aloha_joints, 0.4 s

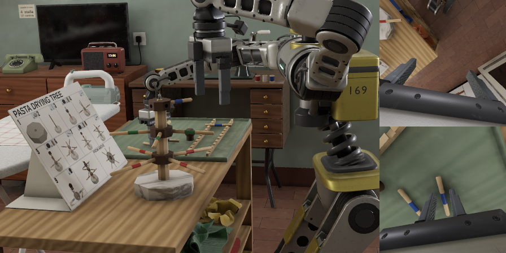R joints 84 59 -101 71 -88 74 -133, 494 -429 824, 0 0 -100, 58 82 0, 29. L joints 6 117 22 115 -53 101 -122, 300 345 1135, 0 0 -100, -42 91 0, 110. Torso joints 380. Base. Camera 301 1658 1391, 4 -97 -24, -100 -3 -4
[0.100, 2.049, 0.377, 2.006, -0.922, 1.755, -2.136, 1.00, 1.464, 1.026, -1.757, 1.238, -1.534, 1.294, -2.315, 0.26, 0.380, 0.000, 0.000, 0.000]

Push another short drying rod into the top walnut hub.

[0.099, 2.049, 0.377, 2.006, -0.922, 1.755, -2.137, 1.00, 1.452, 1.021, -1.758, 1.230, -1.535, 1.279, -2.317, 0.26, 0.380, 0.000, 0.000, 0.000]
